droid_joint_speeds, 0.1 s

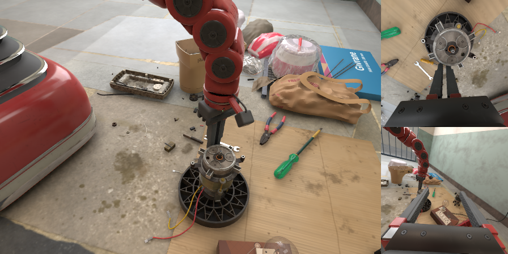R joints 42 24 -5 -2 77 -33 48, 677 -183 388, 32 94 -7, 93 -30 21, 80. L joints -25 24 20 -3 13 -22 -45, 640 228 145, 0 0 -100, -45 -89 0, 7. Torso joints 126. Camera 772 -127 572, -35 62 -70, 86 51 2

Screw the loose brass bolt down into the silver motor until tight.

[-0.02, -0.01, 0.02, 0.01, 0.00, -0.01, 0.02, 0.00, -0.06, -0.24, 0.03, 0.34, 0.40, -0.26, -1.88, 1.00, 0.003]
